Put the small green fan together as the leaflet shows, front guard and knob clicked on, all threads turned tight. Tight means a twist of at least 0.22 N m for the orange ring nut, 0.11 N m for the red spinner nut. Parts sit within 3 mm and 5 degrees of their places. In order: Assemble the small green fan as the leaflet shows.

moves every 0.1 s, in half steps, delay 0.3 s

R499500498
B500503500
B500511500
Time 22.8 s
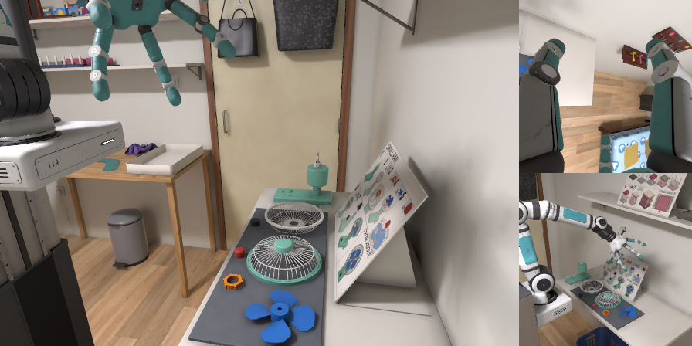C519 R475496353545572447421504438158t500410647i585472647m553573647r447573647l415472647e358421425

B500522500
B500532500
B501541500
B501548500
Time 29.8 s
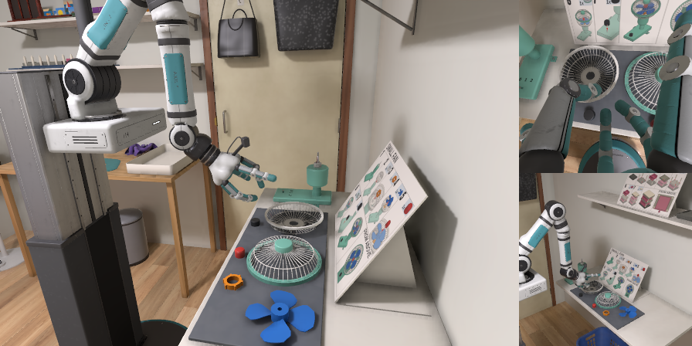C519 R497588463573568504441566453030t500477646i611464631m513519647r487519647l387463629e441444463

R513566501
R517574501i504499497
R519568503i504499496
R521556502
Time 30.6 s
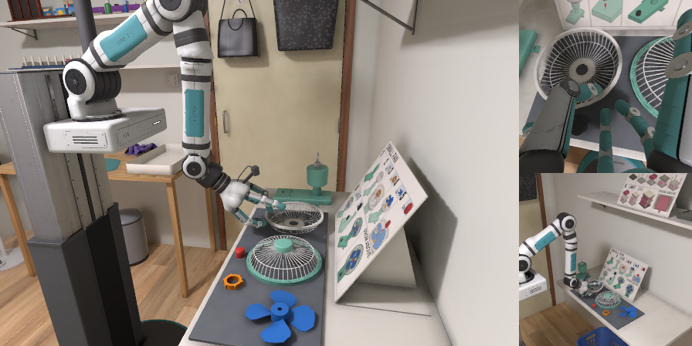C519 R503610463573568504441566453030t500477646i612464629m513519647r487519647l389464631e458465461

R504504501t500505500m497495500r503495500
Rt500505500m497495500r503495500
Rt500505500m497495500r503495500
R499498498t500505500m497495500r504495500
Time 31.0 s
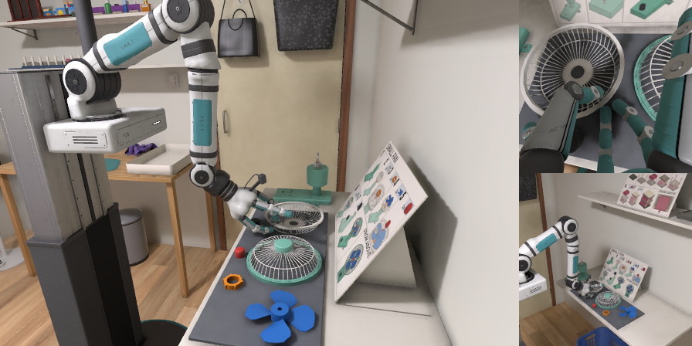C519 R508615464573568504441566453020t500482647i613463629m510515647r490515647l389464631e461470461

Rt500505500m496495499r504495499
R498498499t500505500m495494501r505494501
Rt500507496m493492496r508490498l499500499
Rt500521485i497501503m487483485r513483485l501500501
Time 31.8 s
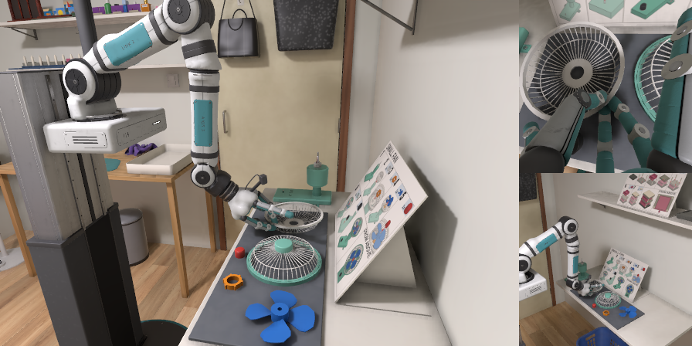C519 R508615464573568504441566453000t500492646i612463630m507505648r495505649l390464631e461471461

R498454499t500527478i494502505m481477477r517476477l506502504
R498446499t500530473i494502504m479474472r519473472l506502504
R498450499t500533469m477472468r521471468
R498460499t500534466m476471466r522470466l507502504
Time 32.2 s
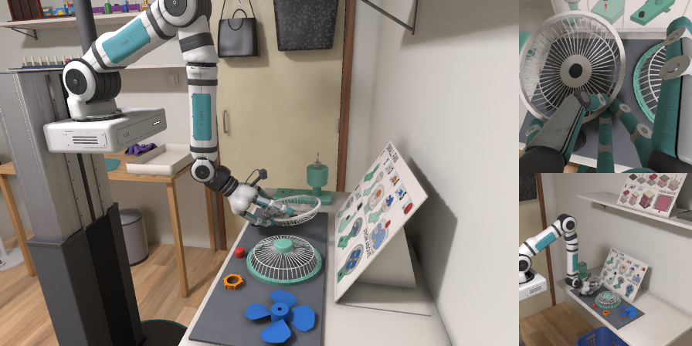C519 R508610464573568504441566453000t500495644i605466636m506505646r496506646l396466637e459466462

R498474499i496501502
Rt500534467i494502503l507502504
hold
Ri495502503l507502504
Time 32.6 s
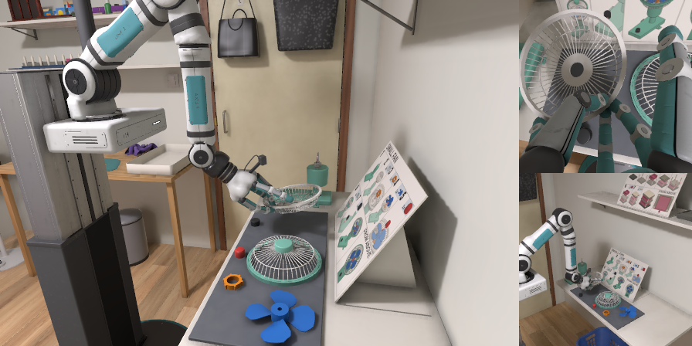C519 R508600464573568504441566453000t500495644i599468640m506505646r496506646l400468640e453456464

Ri495502502m476470465
R499492502
R502486508502504501500
R507474519503508503500
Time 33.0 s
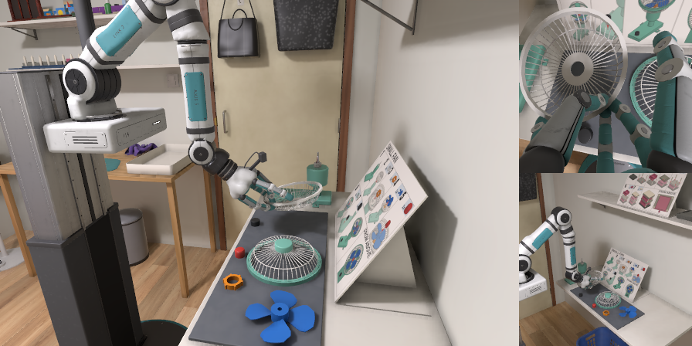C519 R508599464573568504441566453000t500495644i593470643m506505646r496506646l403469641e452455464

R510458530504514505500m475470464r521470467
R516440541505520509500
R523426552507524510500
R522426556507526510500
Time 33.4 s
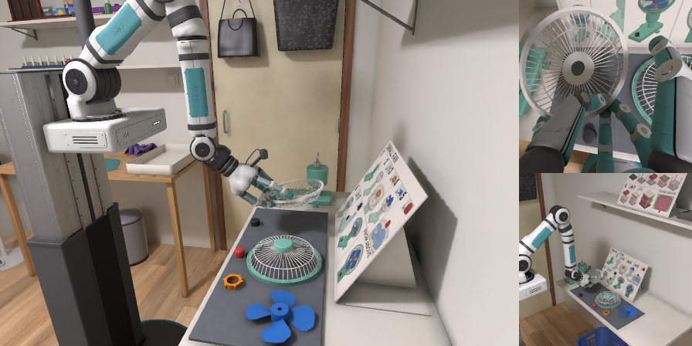C519 R509596466572569502439565455000t500495644i589471645m506505646r496506646l404470642e450452467

R520436548507524509500
R518444541506520507500t500533468m475470463r521470468
R516448537506516507500
R515456537505512505500
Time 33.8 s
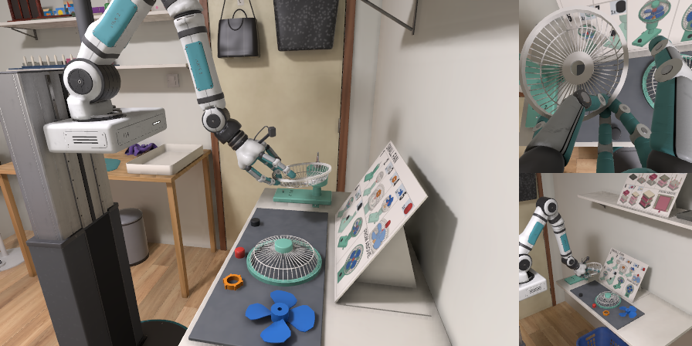C519 R513582476566574493427562470000t500495644i589471645m505505646r495505646l405470642e439439481

R515462537503510503500m475469462r521471469
R515466537503510503500
R518468543503508503500
R524472556503502503500
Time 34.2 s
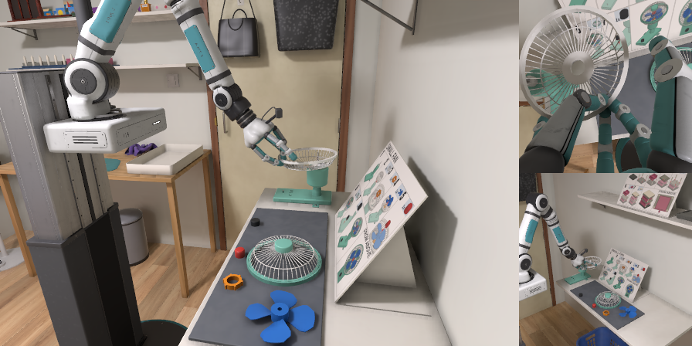C519 R517571485561578488421559482000t500495644i589471645m505505646r495505646l405470643e430433488

R528474569503496503500m474469460
R532482578501492502500
R533490580501488502500
R528496571502488499500
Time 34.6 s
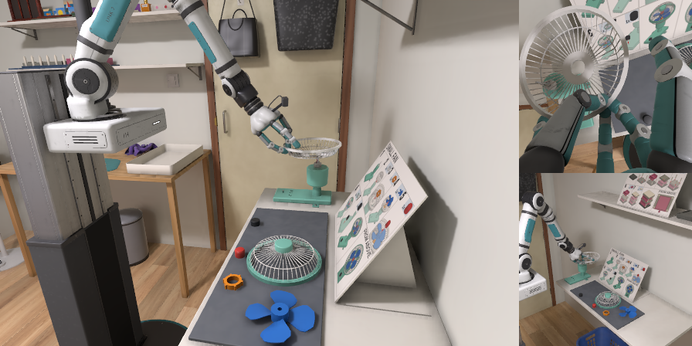C519 R522565496559580487419557487000t500495644i589471645m505505646r495505646l405470643e427432492

R522496556502490499500
R515498537500492500500t500533469m474469459r520471470
R508496523t500532471m474470461r519473472
R502496508502498499500t500527477i498500501m476473467r517476478l505501502
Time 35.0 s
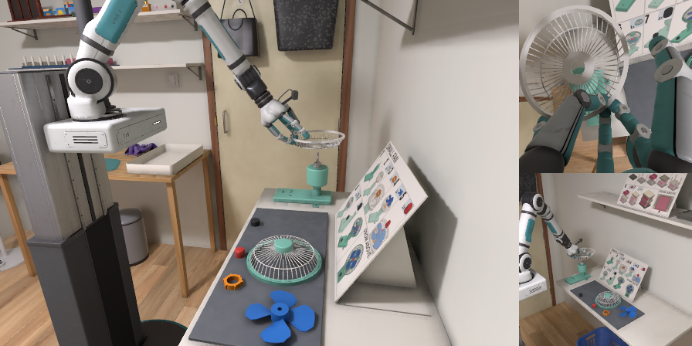C519 R529563514558581492419556481000t500495644i589471645m505505646r495505646l405470643e430434498

R498496501t500524482m478475472r515480483
Ri499500501m478475471
Rt500526479i501500500m483478479r517479480l504500502
R498498499
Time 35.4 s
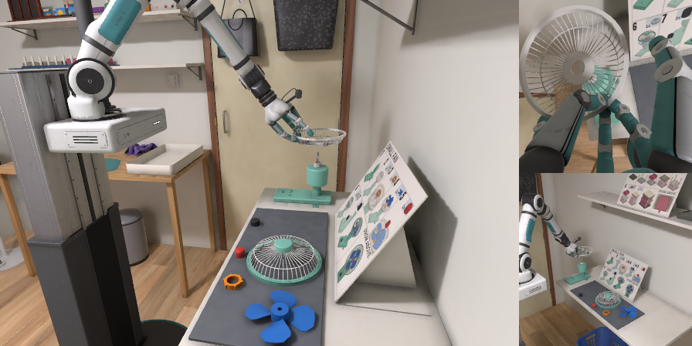C519 R532563520558581494420556478000t500495644i589471645m505505646r495505647l406470643e431435500

R496502499499498498500
R496508501498496499500
R494518502498496499500
R496526501497498497500
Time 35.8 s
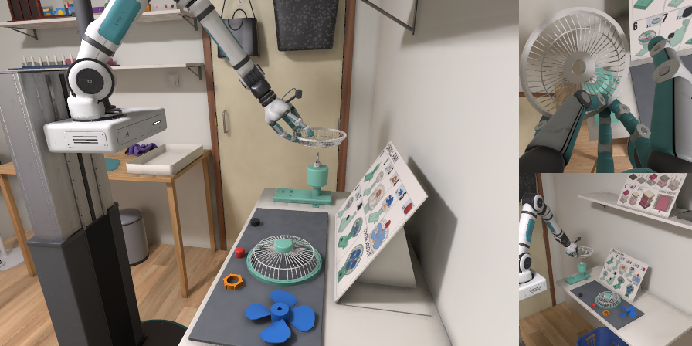C519 R532563520558581494420556478000t500494645i588471645m505506646r495505647l409471644e431435500

R496536499
R496542499
R497540497500498500500
R497534497
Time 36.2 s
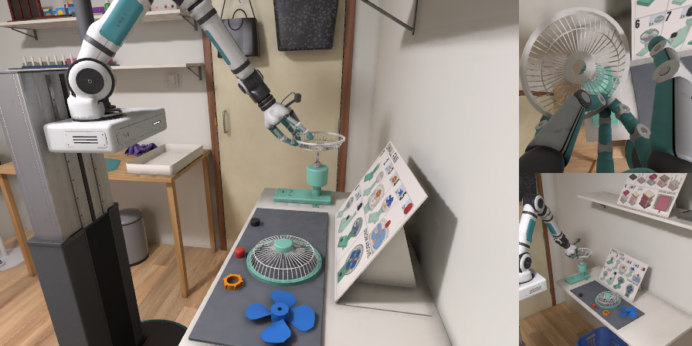C519 R531567520559580494421556475000t500494645i588471645m506506646r495505647l409471645e434437501

R497524497
R498514499
R498504499
hold
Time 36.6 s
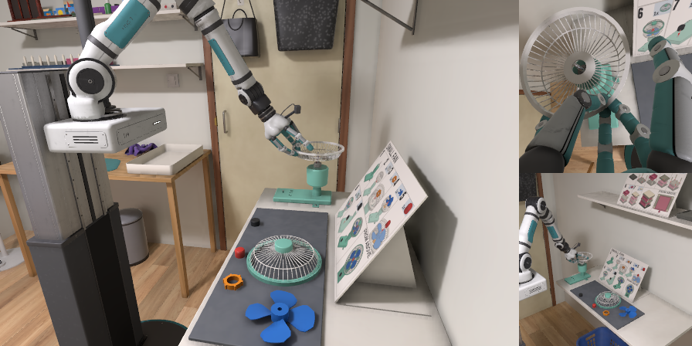C519 R531576520559580494421556474000t500494645i588471645m506506646r495505647l409471645e439442503

hold
hold
R498502499499502498500
R498506499
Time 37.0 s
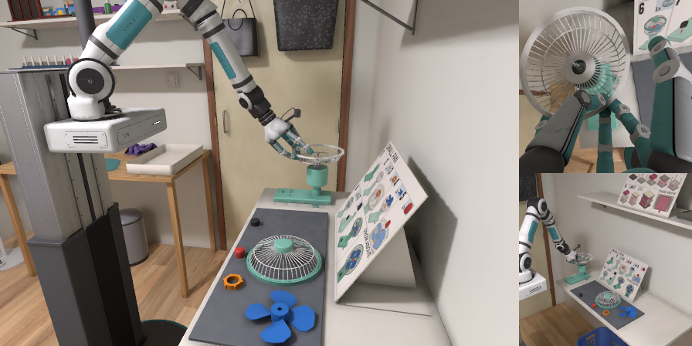C519 R531578520559580494422556474000t500494645i588471645m506506646r495505647l409471645e440443504

R498510501
R498514499501500498500
R498518499
R497518497
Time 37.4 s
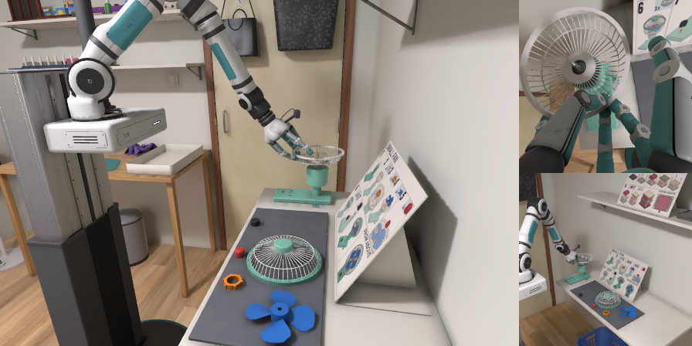C519 R531579520560580493422557474000t500494645i588471645m506506646r495505647l409471645e441444504

R498514499
R498508499t499526478r516480481
hold
hold
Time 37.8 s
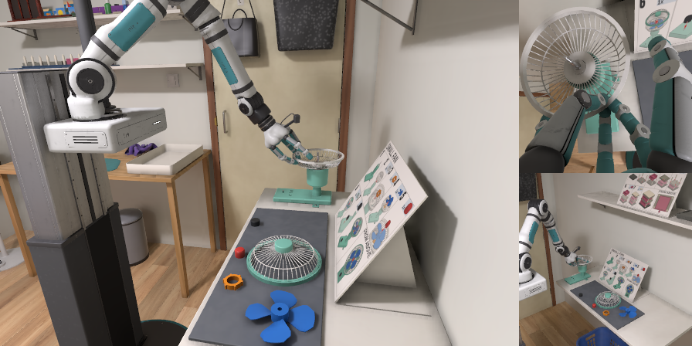C519 R531584520560579494422557475000t500494645i588471645m506506646r495505647l409471645e443447505

R498498499t499526479m482476477l502500500
hold
R498498499500500500500t499520485m485481483r512484487l501500500
Rt500507495m495493495r504494496
R497498497500498500500t500499500m500501500r500501500
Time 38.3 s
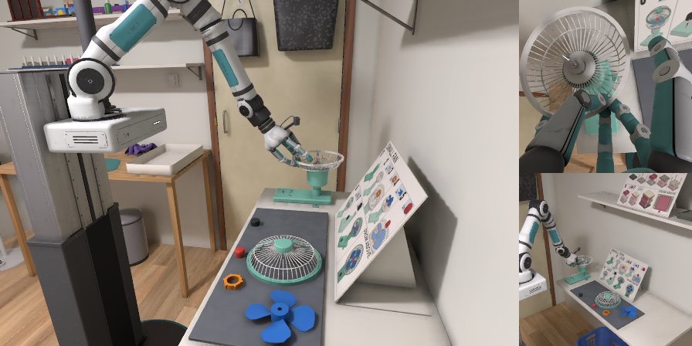C519 R531585521560579494422557475000t500495644i588471645m506506646r495506647l409471645e444447506

hold
Rt500500499m500500499r500501499l501500501
R498496499t500500499m500500499r500500499
Rt500498499m501501499r499502499l500500501
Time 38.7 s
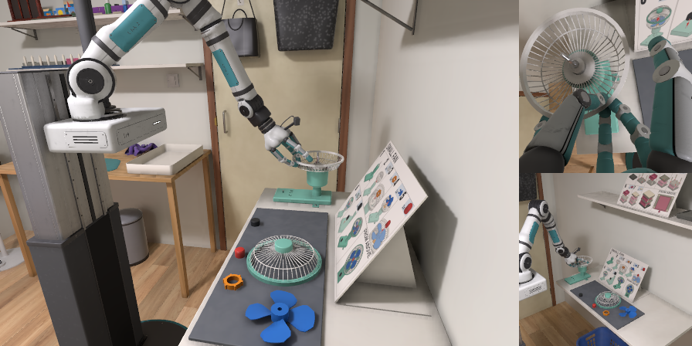C519 R531585521560580494422557474001t500493645i588471645m506507647r494506647l409471644e444447506

Rt500492500i508497496m503505499r496506499l493497496
R498496499500502500500t500486501i515495491m505508500r495508500l487495492
R493492498t500489502i518494488m504508500r495508500l487495492
R489486499t500495502i514495490l487496491
